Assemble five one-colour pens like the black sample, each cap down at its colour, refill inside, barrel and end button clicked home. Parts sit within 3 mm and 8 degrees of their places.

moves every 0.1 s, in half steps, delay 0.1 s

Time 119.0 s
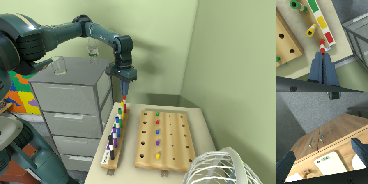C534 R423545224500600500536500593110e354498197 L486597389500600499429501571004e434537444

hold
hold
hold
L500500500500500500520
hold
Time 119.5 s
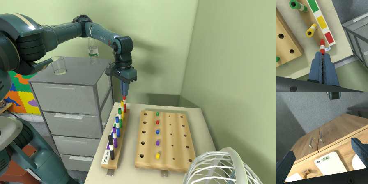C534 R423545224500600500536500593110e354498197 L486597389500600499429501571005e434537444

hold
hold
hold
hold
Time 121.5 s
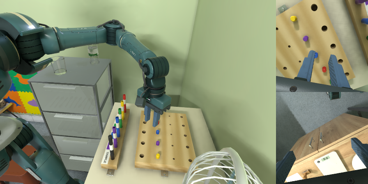C534 R423545224500600499536500593110e354498197 L517605347500600499429500571028e477538410

L528552460
L513546484
L504528499
hold
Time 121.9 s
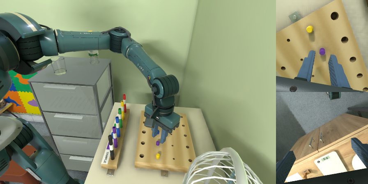C534 R423545224500600499536500593110e354498197 L520614341500600499429500571028e481542403

hold
hold
L500516502
L500530502500500500493
L500532500
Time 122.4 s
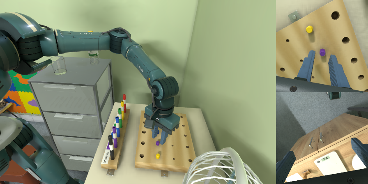C534 R423545224500600500536500593110e354498197 L520616341500600499429501571027e481543403

L500522500
L500510500
hold
hold
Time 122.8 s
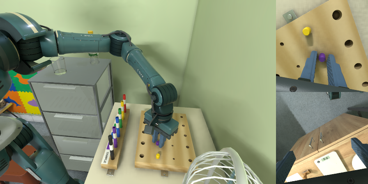C534 R423545224500600500536500593110e354498197 L521620341500600499429501571021e481544403

L500500500500500500479
hold
hold
hold
hold
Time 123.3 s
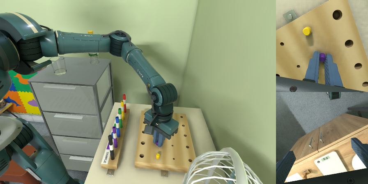C534 R423545224500600500536500593110e354498197 L521620341500600499429501571011e481544403

hold
L494470499
L482438499
L458418498
L434420498e485462534
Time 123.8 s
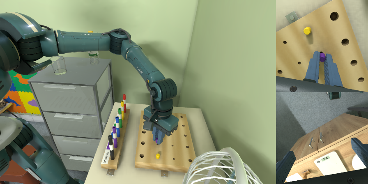C534 R423545224500600500536500593110e354498197 L518611341500600499429501571011e480540406

L415426497
L406434496
L402438495
L404442495
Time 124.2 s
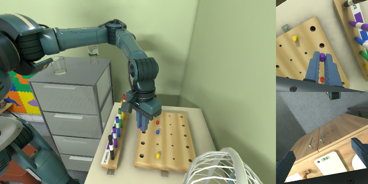C534 R423545224500600500536500593110e354498197 L500596340501600499430501571011e476535413

L412456496
L426474497
L452502497
L478524499
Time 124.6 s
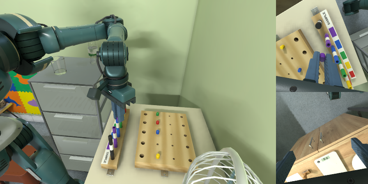C534 R423545224500600500536500593110e354498197 L483588339500600499429501571011e474533415

L494524499
hold
hold
hold
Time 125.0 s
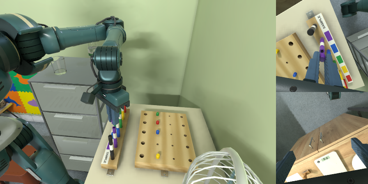C534 R423545224500600500536500593110e354498197 L481591339500600499429501571011e474534415

L500508500
L500516500
L500516502
L500512500
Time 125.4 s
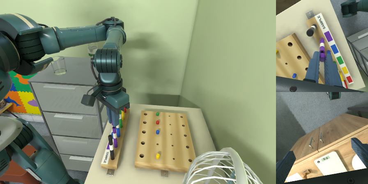C534 R423545224500600500536500593110e354498197 L481594339500600499429500571011e474535415

L500510500
L500512500
L500512500
L500512500
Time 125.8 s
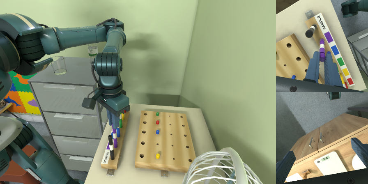C534 R423545224500600500536500593110e354498197 L481596339500600499429501571011e474536415

L500508500
hold
hold
hold
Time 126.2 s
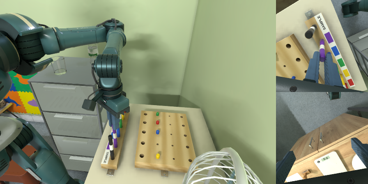C534 R423545224500600500536500593110e354498197 L481597339500600499429501571011e474536415

hold
L500512500
L500520500
L500524502500500500500
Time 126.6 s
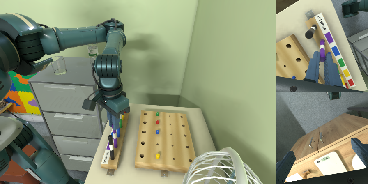C534 R422545224500600500536500593110e354498197 L481597339500600499429501571011e474536415

L500526502e500502500
L500526502
L500524502
L499514504
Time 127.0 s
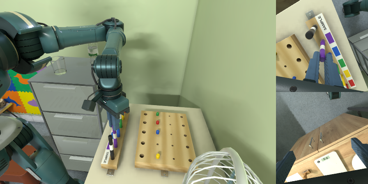C534 R422545224500600500536500593110e354497197 L481597339501600498430502571011e475536415

L499504504
L500496502
L500488500
hold
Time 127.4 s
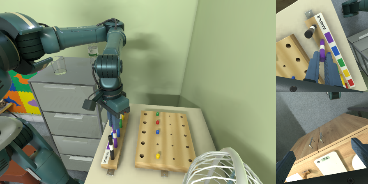C534 R423545224500600500536500593110e354498197 L481596339500600499429501571011e474535415

hold
hold
L500500500
L500502500
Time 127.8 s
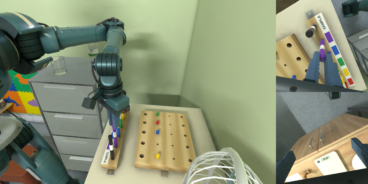C534 R423545224500600499536500593110e354497197 L481596339500600499429501571011e474535415

L500508500
L500512500500500500517
hold
hold
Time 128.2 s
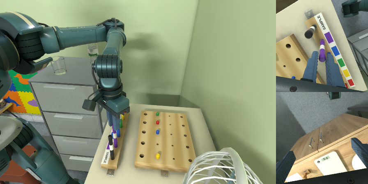C534 R423545224500600500536500593110e354497197 L481597339500600499429501571025e474536415

hold
hold
hold
hold
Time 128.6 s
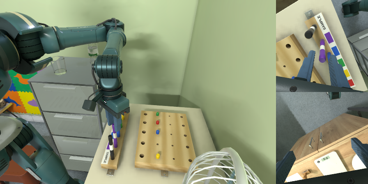C534 R423545224500600500536500593110e354497197 L481597339500600499429501571028e474536415

hold
L506474503
L517454507
L544466517
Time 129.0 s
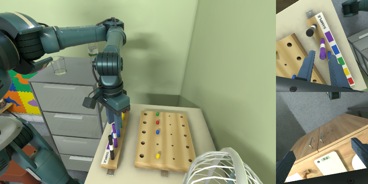C534 R423545224500600500536500593110e354497197 L483592340500600499430501571028e474534415

L569496527
L588526534
L595542537
L597550537
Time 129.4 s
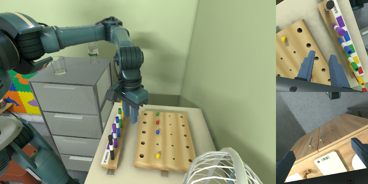C534 R423545224500600500536500593110e354498197 L500596347500600499429501571028e473536417

L595552537
L588556534e513510484
L578560530
L552556518
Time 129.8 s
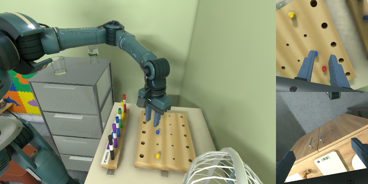C534 R423545224500600500536500593110e354498197 L519607354500600499429501571028e475539414

L521548507
L504528501
hold
hold
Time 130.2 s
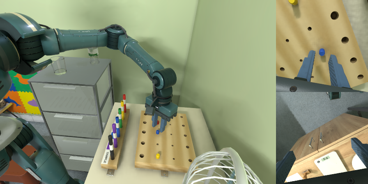C534 R423545224500600500536500593110e354498197 L522614355500600499430501571028e476541413

hold
L502516500
L502532500500500500493
L500532500
L500520500
